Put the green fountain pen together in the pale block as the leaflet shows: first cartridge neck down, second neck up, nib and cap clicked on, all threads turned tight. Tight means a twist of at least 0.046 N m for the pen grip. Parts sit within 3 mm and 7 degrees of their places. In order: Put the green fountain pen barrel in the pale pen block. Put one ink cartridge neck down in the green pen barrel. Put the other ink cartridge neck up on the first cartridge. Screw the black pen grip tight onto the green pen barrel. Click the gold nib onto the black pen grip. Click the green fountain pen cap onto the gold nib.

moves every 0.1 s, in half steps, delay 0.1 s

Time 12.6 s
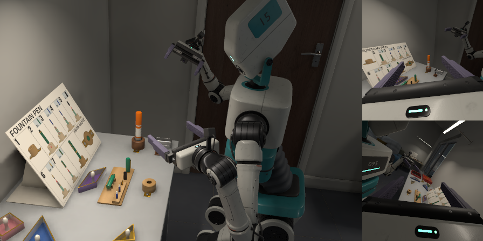C527 R512610585479507402409461516128e566668659 L504631483449507586585486552128e567695438

hold
R500496500 L500496500
R500486500e500486500 L500486500e500486500
R500474500e502472499 L500472500e501472502
R500462500e502462499 L500462500e501462502
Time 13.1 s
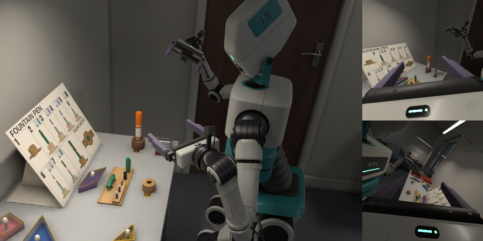C527 R512607585479507402409461516128e566667659 L503629483449507586585486552128e567694438

R500452500e498454501 L500454500e497456495
R500448500e496452501 L500450500e494452492
R500454500e498456501 L500454500e498456497
R500460500e500460500 L500458500e500460500
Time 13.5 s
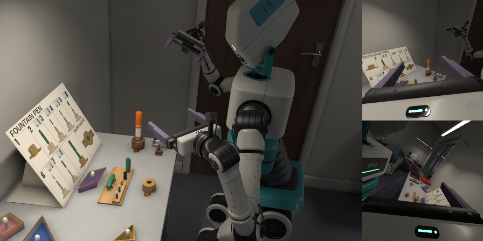C527 R512597585479507402409461516128e565657659 L504619483449507586585487552128e566684437

R500462500e500462500 L500460500e501460502
R500460500e500460500 L500460500e501460502
R500458500e500458500 L500458500e500458500
R500458500e500458500 L500458500e500458500
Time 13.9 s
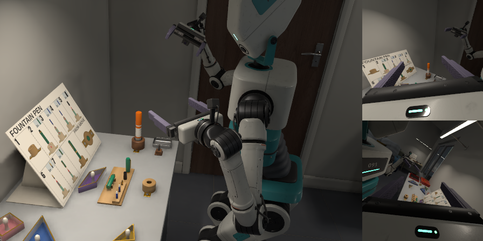C527 R512589585479507402409461516128e565648659 L504611483449507586585487552128e566675437

R500458500e500458500 L500458500e500460500
R500460500e500460500 L500462500e501460502
R500460500e500460500 L500460500e501460502
R500462500e503462500 L500462500e502460503
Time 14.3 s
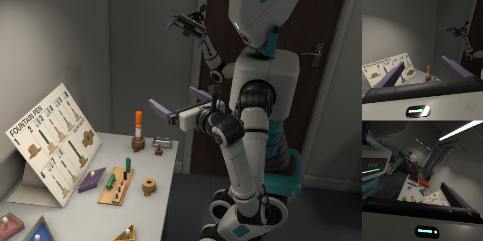C527 R512579585479507402409461516128e565639659 L504601483449507586585487552128e566666437

R500470500e506466498 L500468500e504466509
R500482500e506478498 L500482500e505478511
hold
hold
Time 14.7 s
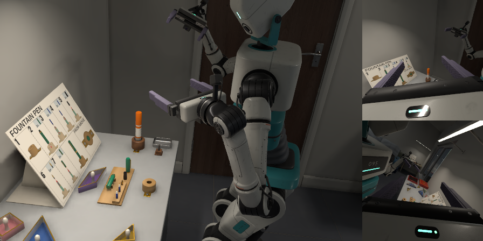C527 R512573585479507402410461516128e566632659 L504595483449507586585487552128e567659438

hold
hold
hold
B500500502
B500500509
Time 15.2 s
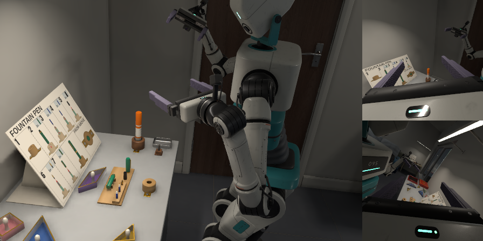C527 R512573585479507402409461516128e566632659 L504595483449507586585487552128e567659438

B500500521
B500500534
L500500497 B500500546
R499500498 B500500555
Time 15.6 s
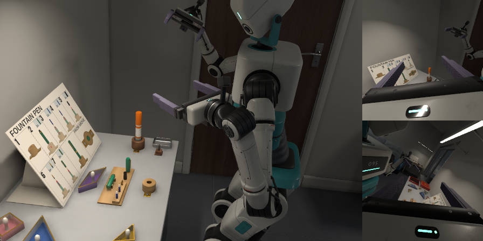C527 R510573580485507401409461511128e559632657 L507595477444507582581487557128e573659436

B500500563
B500500570
L502500499 B500500574
B500500576
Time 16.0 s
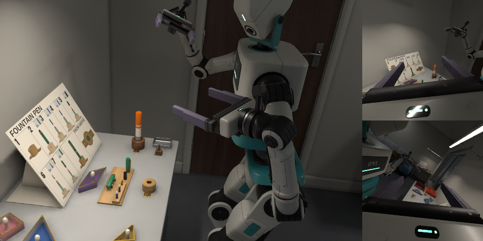C527 R504573563504507400408461494128e538632647 L520595461429507570569487571128e593659434

B500500575
B500500573
B500500568
R500500500500500500500 B500500561
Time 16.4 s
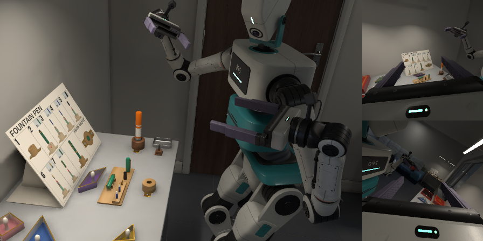C527 R501573541526507404412461473128e515632631 L540595445415507553551486585128e617659435

B500500553
L498498501 B500500543
B500500532
L498500501 B500500519
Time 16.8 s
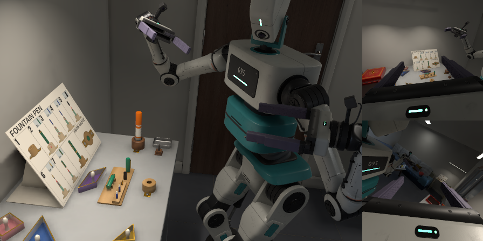C527 R502573524542507410418461459128e501632616 L557595437408507538537486592128e634659440

R500498503 L498500501 B500500507
L497500502
hold
L500500500
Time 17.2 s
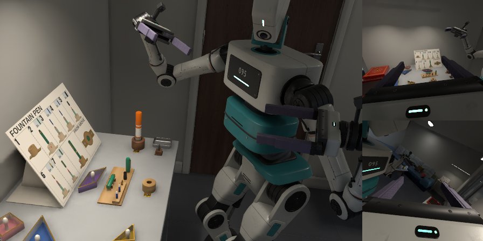C527 R503573522545507411419461456128e498632612 L560595436406507535534487593128e637659441

hold
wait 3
R501502494502500499500
R500504486506500498500
R500506476508500497500e491482501
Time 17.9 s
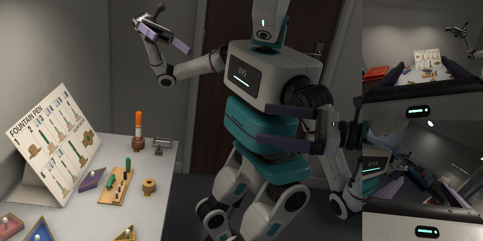C527 R503573521545507411419461456128e498632612 L560595436407507535534487593128e637659441

R500510468511500495500e490476502
R498516462515502494500e487472499
R498520455518502495500e484466499
R494526450520504493500e484460501
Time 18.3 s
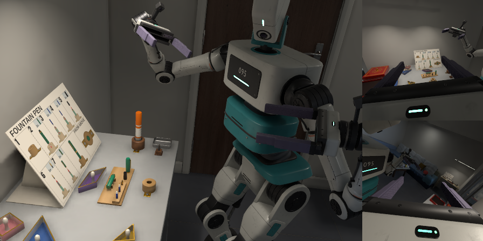C527 R503576514545514412418468453128e496627612 L560595436406507535534487593128e637659441

R490534448523508491500e485456503
R484542450526512492500e487452506
R478550452527514493500e488450504
R469556456528516495500e489446505
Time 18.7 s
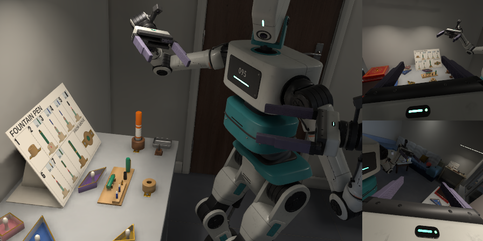C527 R501583503542526413414481452128e492617612 L560595436406507535534487593128e637659441

R458562461528520495500e492446510
R449566470528524495500e495446511
R445568480527526496500e497444510
R435566491526528499500e500446514
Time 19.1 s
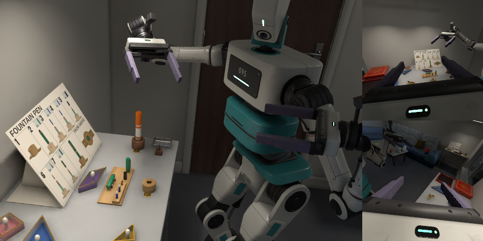C527 R494594495534541415409493460128e490606613 L560595436406507535534487593128e637658441

R430564501524528500500e502448513 Le502500499
R426560510522528500500e505452514
R426554520520528501500e507458517
R428546526517528500500e508460514
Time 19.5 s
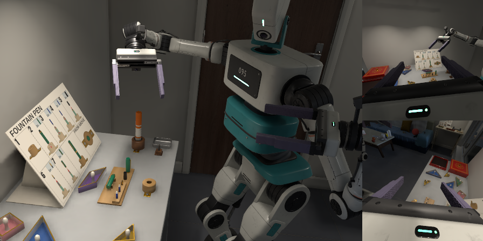C527 R478610494516558420402501481128e491595616 L560595436406507535534486593128e637659441

R433540527514526502500e508462511
R439532528512522504500e508470511
R449524528510518503500e507476510
R460520526508516501500e507480510
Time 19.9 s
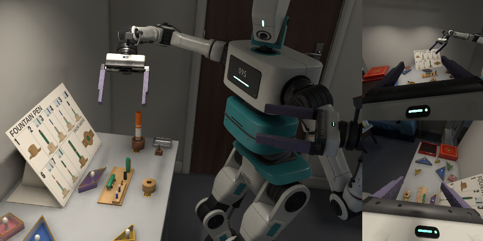C527 R463619500500566425400501500128e492587618 L560595436406507535534486593128e637659441

R471514518506512501500e506486508
R482506510503506500500e502494503
Re501498502
hold
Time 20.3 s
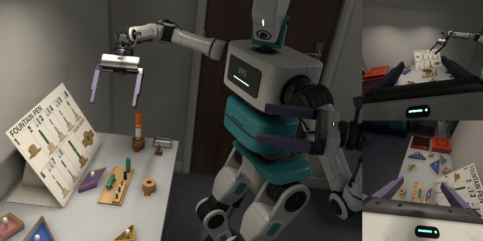C527 R457622504494569428400500509128e493585620 L560595436406507535534487593128e637658441

hold
hold
hold
R500512500500500500460 L491506504499502498460
R500526500500500500460 L481516508497502495460
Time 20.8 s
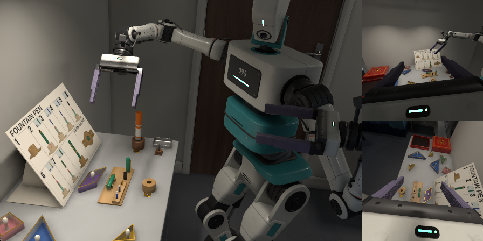C527 R456623504493569428400500509128e493584620 L560595436407507535534487593128e637658441

R500548500500502500460 L463530514494504492460
R500566500 L446544521490506490460
R500586500 L432556525489508488460
R498598501500500500460 L425562528487508485460
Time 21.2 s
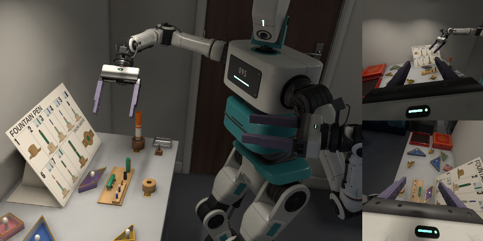C527 R456634504493569428400500510100e493588620 L550603440409515538537489592074e637658441

R498602501500500500460 L420564529487510485460
R501602502500500500460e497536495 L420566529487510485478
R500602500500500500479 L422566528486508483500
R500600500 L422566528486508483500
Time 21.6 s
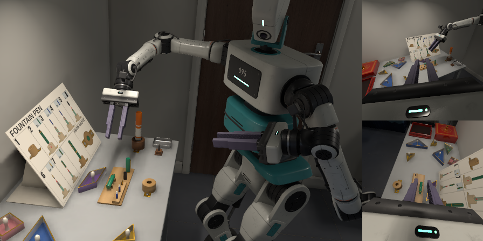C527 R456654504493570428400500510031e492597620 L535615446414527543543493590022e635656436

R500594497 L422566528487508485500
R498586494 L422566528487508485500
R498576487 L422564528487508485500
R497566485 L422564528487508485500e430472456
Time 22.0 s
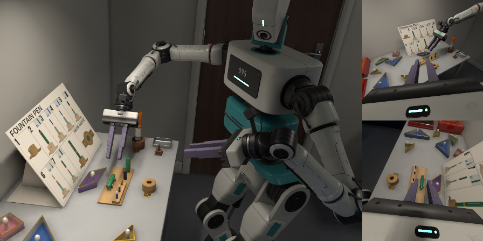C527 R456677503493570428400500509029e492607617 L516631453422544545549497587022e629649425

R499548488 L421564526486508483500e415484469
R500530493 L422564525486508483500e404496484
R500514497 L423564527487510485500
L422564528487510485500
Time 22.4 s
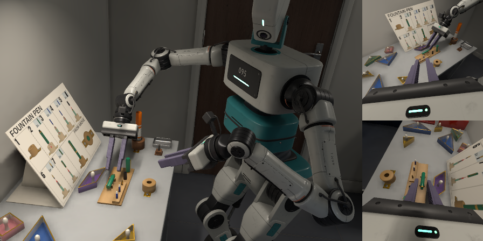C527 R456686501493569428400500510029e491613613 L499645459432557546555499584022e611645418

R498500501 L421564526487508485500
L421564526487508485500
L422564528487508485500
L423564527487508485500
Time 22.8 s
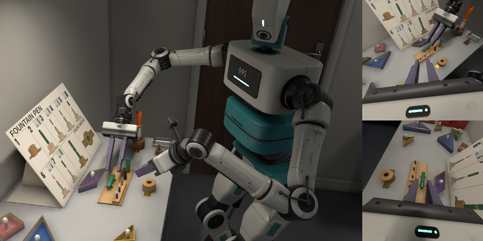C527 R456686501493570428400500510029e491613612 L482659465443569545561499579022e589646421

L436566523489508488500
L449566518491506491500
L467566516495502496500
L479564512
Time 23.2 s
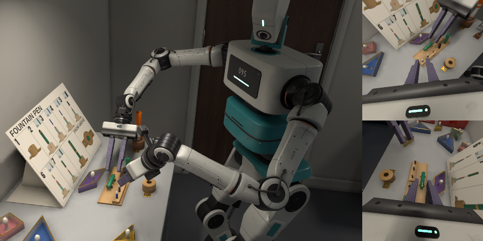C527 R456686501493570429400500510029e491613612 L469674470452577543565499576022e573645429

L490552507
L494532502
L497516502e500508510
Le499506508
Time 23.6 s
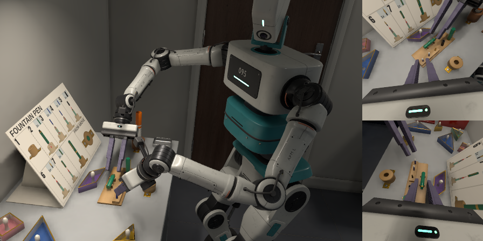C527 R456686501493570428400500510029e491613612 L467683471451577542565500576022e572648432

hold
hold
hold
R499504496 L495506503
R500510490 L491514509499500498500
